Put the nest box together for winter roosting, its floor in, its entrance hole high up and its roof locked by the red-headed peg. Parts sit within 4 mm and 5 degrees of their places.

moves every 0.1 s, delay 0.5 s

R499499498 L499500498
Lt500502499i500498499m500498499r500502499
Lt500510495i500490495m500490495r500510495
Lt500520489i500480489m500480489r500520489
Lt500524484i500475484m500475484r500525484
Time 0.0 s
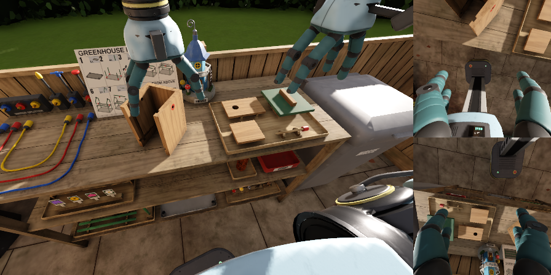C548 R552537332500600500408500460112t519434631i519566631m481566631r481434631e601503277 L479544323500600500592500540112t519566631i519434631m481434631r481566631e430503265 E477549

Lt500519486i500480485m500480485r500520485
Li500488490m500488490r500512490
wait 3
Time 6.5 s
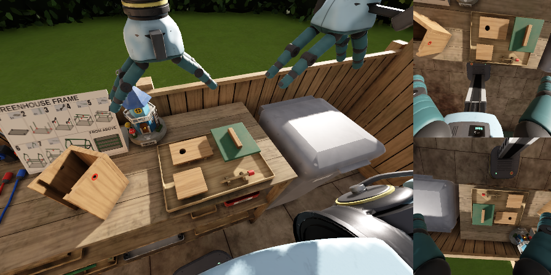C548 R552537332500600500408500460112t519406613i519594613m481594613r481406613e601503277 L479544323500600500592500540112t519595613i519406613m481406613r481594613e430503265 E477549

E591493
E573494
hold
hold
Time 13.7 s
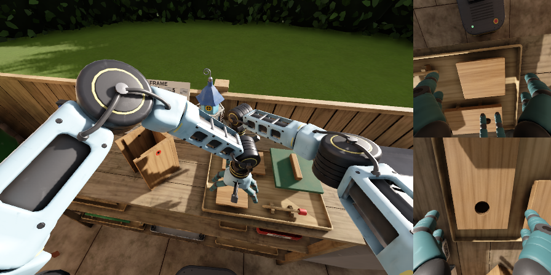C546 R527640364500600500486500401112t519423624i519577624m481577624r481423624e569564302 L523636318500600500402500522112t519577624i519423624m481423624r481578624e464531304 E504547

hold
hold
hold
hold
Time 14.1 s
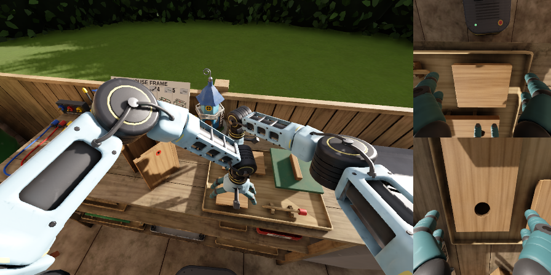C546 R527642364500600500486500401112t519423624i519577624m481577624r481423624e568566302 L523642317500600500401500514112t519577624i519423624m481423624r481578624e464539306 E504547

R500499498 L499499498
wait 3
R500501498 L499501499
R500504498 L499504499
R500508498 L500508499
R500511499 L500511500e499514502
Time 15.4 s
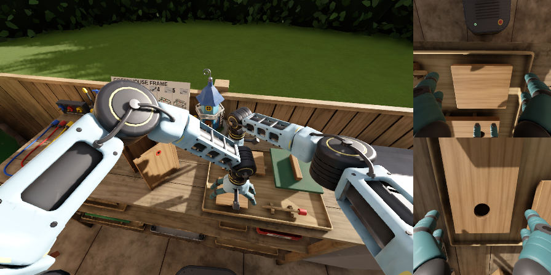C546 R528644364500600500486500401112t519423624i519577624m481577624r481423624e567566302 L523643317500600500401500514112t519577624i519423624m481423624r481578624e465540306 E504547

Le499508501
hold
L499500499
hold
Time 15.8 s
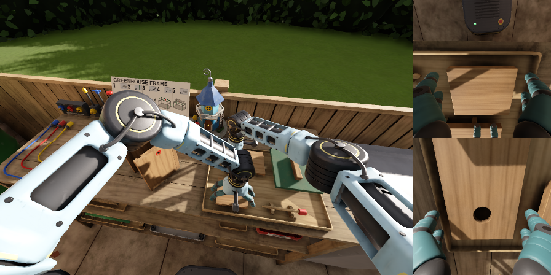C546 R528648364500600500486500401112t519423624i519577624m481577624r481423624e565569301 L523648317500600500401500514112t519577624i519423624m481423624r481578624e464545307 E504547

hold
Rt500505503i500495503m500495503r500505503 Lt500495503i500507504m500507504r500493504
Rt500511507i500489507m500489507r500511507 Lt500489507i500513507m500513507r500487507
Rt500511506
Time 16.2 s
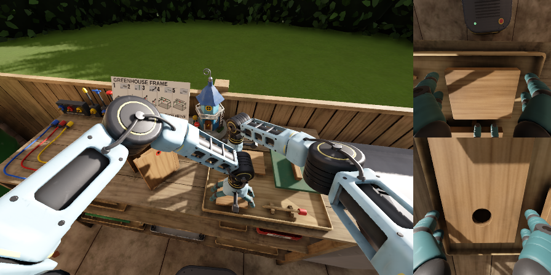C546 R528650364500600500486500401112t519423624i519577624m481577624r481423624e565569301 L523649317500600500401500514112t519577624i519423624m481423624r481578624e463548307 E504547

Rt500511504i500489504m500489504r500511504 Lt500489504i500511504m500511504r500489504
Rt500504501i500494502m500498501r500509502 Lt500494501i500499500m500501500r500499500
Rt500510503i500484505m500484505r500515504 Lt500490503i500515505m500515505r500486505
Rt500521506i500467507m500466507r500531507 Lt500480506i500534507m500533507r500469507
Rt500530506i500452505m500451505r500544505 Lt500472506i500549505m500548505r500456505
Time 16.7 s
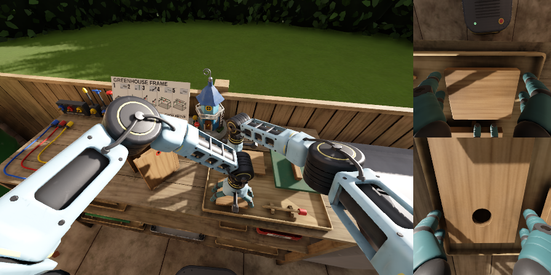C546 R528650364500600500486500401112t519428627i519573627m481573627r481427627e565569301 L523650317500600500401500514112t519572627i519428627m481428627r481573627e463548307 E504547

R500499499i500453505m500453505 Li500547505m500546505
R500496499 L499497499t500472505
R499490498 L498491499
R497476496501500502500 L496480498
R494461492501501504500 L490471495
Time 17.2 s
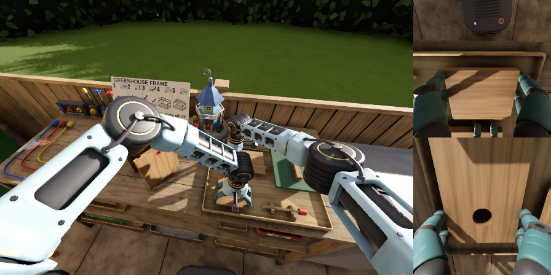C546 R528650364500600500486500401112t519434630i519568630m481568630r481434630e565569301 L523649317500600500401500514112t519566630i519432630m481433630r481566630e463548307 E504547

R490445486503501510500 L474469490500502500500
R487434481504502517500 L457474484500504500500
R486428478507503525500 L440482480500506500500e459461501
R485426477508504532500 L429490476500508500500e458460497
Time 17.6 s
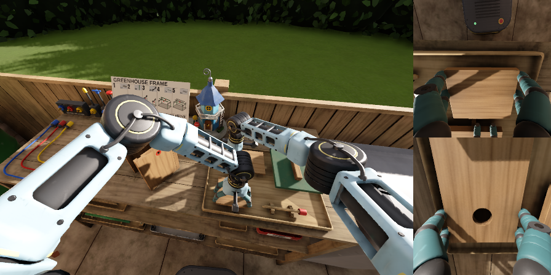C546 R527648363500600500486500401112t519435631i519567630m481567630r481434630e565569301 L523648317500600500401500514112t519565631i519433630m481434630r481566631e463547307 E504547

R486425477510504536500 L423494474499510500500e460459492
R486426476510504538500 L421497473499511501500e461463490
R484427475510504539500 L422497473499511501500e464468487
R482430473510504540500 L426498474499510501500e451482490
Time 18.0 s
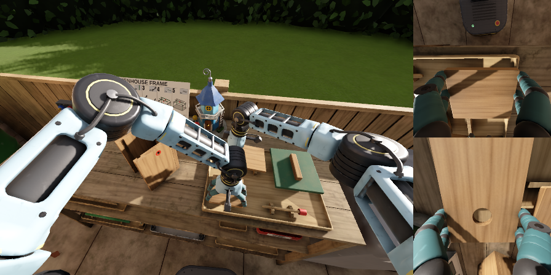C546 R524632360488599504484502401112t519435631i519567630m481567630r481434630e577562300 L515639314500600500401500516112t519565631i519433630m481434630r481566631e456538308 E504547

R478434470511504540500 L439498478499508501500e446497492
R475437466511504540500 L456499483499506501500e447509495
R471440463511504540500 L473500489500504501500e464511497
R470442461510504540500
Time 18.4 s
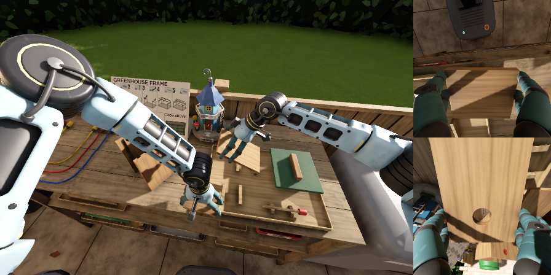C546 R519609353452586515478505403112t519434631i519567630m481567630r481434630e597559292 L491638307501600501404501527112t519565631i519433630m481434630r481566631e443525306 E504547

R471444461510504540500
R472447463510504538500
R477456470508504531500
R482467478506503523500
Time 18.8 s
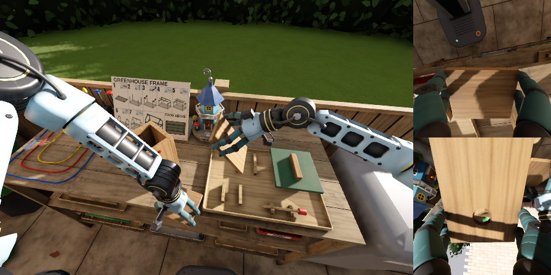C546 R511587344422556527471505404112t519434630i519567630m481567630r481434630e610561280 L473637300501600500406501535112t519565631i519433630m481434630r481566631e428521303 E504547

R488480486504501514500
hold
hold
L500499499
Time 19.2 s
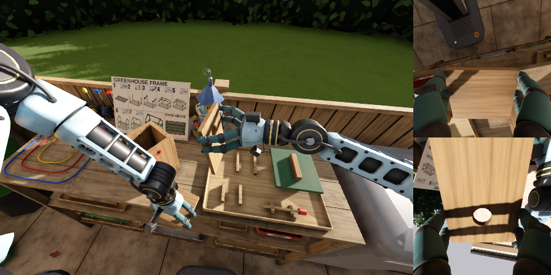C546 R502569333408517534465502406112t519434630i519567630m481567630r481434630e616566271 L471637300500600500407500536112t519565631i519433630m481434630r481566631e422523303 E504547

hold
hold
hold
hold
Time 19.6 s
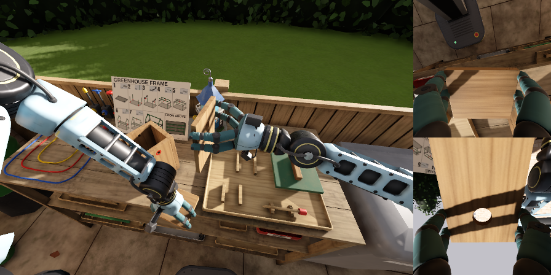C546 R499563329407501536464500407112t519434630i519567630m481567630r481435630e616568270 L471637300500600500407500536112t519565631i519433630m481434630r481566631e423523303 E504547

R498500499
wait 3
R499499498
B496506494
B491517484
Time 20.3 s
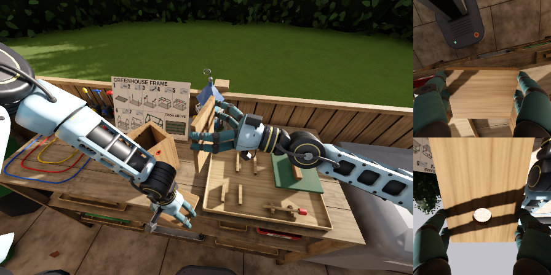C546 R499562329407500536464500407112t519434630i519567630m481567630r481435630e616569270 L471637300500600500407500536112t519565631i519433630m481434630r481566631e423523303 E504547

B484529472
B479539462
B475547454
R495498496500501500500 B472552449
Li500546504m500546504r500459504 B471555447
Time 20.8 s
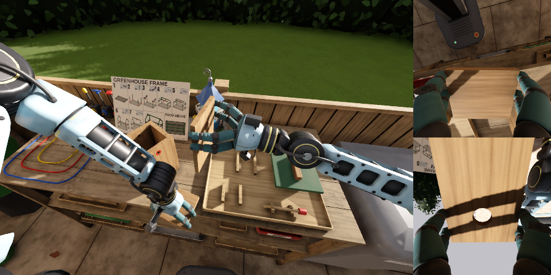C546 R498563329407500536464500407112t519434630i519567630m481567630r481435630e615568270 L471637300500600500407500536112t519565631i519433630m481434630r481566631e422523302 E504547

B472554448
B474551451
B477544457
B481536465
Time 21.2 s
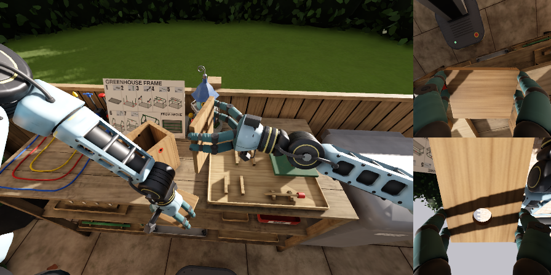C546 R498563328407500536464501407112t519434630i519567630m481567630r481435630e615568270 L470637299500600500407500536112t519565631i519433630m481434630r481566631e421522302 E504547

B486525475
B492513486
Rt500530505r500542504
hold
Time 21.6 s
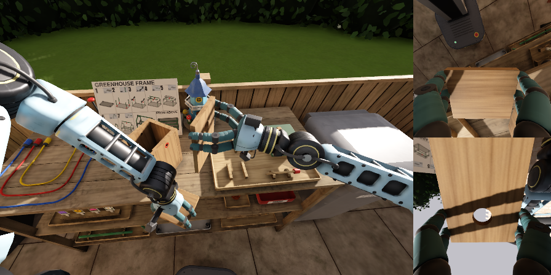C546 R499563329407500537463500407112t519434630i519567630m481567630r481435630e616568271 L471637300500600500407500536112t519565631i519433630m481434630r481566631e423523304 E504547

hold
hold
hold
R496498497
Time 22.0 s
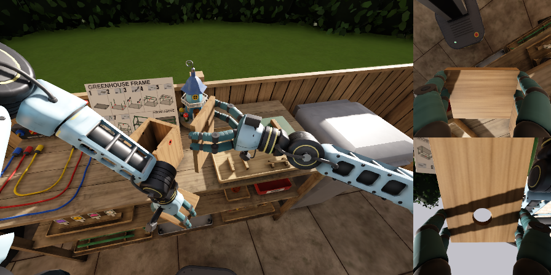C546 R499563329407500537463500407112t519434630i519567630m481567630r481435630e618568271 L472637300500600500407500536112t519565631i519433630m481434630r481566631e425523304 E504547

hold
hold
hold
hold
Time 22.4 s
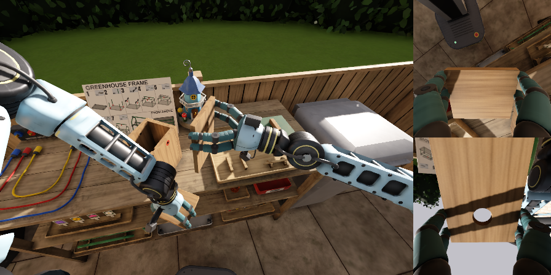C546 R498563328407500537463500407112t519435630i519567630m481567630r481435630e615567270 L471637300500600500407500536112t519565631i519433630m481434630r481566631e422523302 E504547

hold
hold
R496501498 L495500501e491505499
R493503499 L489501504e480510497
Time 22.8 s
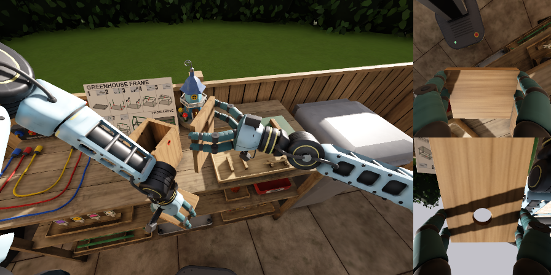C546 R498563329407500537463500407112t519435630i519567630m481567630r481435630e616567270 L471637300500600500407500536112t519565631i519433630m481434630r481566631e423523303 E504547

R487507499e496476516 L478503508e461518492
R482511499e492467523 L467505512e448525486
R478515500e488469525 L459507515e440529479
R477518500e485479525 L454508516e441530473
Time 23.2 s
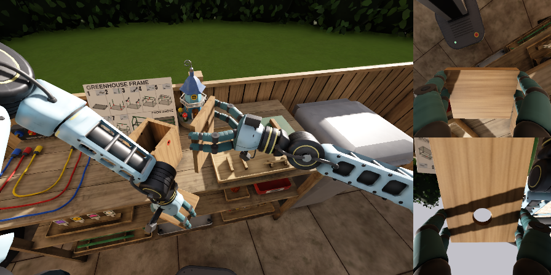C546 R498563329407500537463500407112t519435630i519567630m481567630r481435630e616567270 L471637300500600500407500536112t519565631i519433630m481434630r481566631e423523303 E504547

R477519500e482488524 L453508516e445528468
R478519500e481495523 L453508516e452526466
R478518500e480499522 L454508517501500500500e456526463
R477518500e479502521 L454508517e461525462
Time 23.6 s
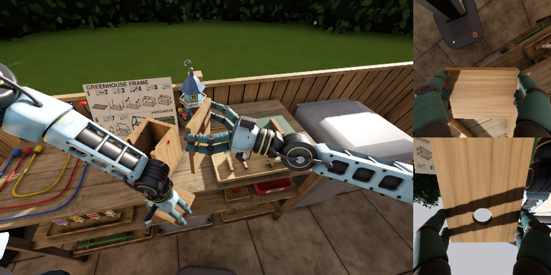C546 R495564329407499536464500407112t519435630i519567630m481567630r481435630e614561274 L465638302500600500407500536112t519565631i519433630m481434630r481566631e412527301 E504547

R477518499500499500500e478505520 L453508517e467527463
R477518499 L454508517e473524465
R478518499 L460509519e482521475
R479517499 L469509521e490517487
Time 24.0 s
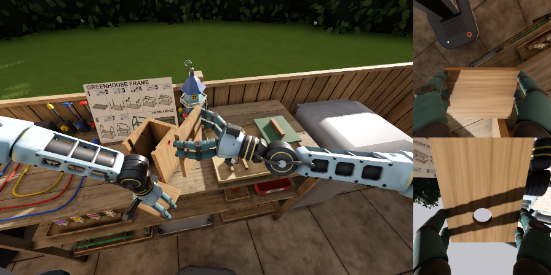C546 R488570329407500537463500407112t519435630i519567630m481567630r481435630e610556282 L451641308501600500407501536112t519565631i519433630m481434630r481566631e395536291 E504547

R484513500 L482508519
R489509500r500541504 L492507515
R494505499 L499504510
hold
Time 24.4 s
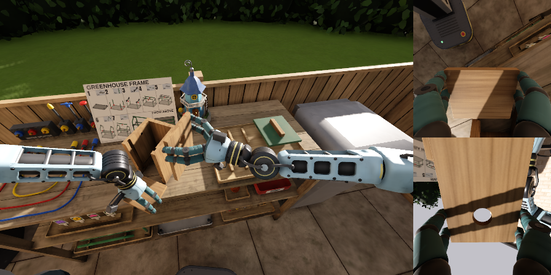C546 R481576329407500536464500407112t519435630i519567630m481567630r481435630e603557288 L437643313501600500407501537112t519565631i519433630m481434630r481566631e383545278 E504547

hold
hold
hold
hold
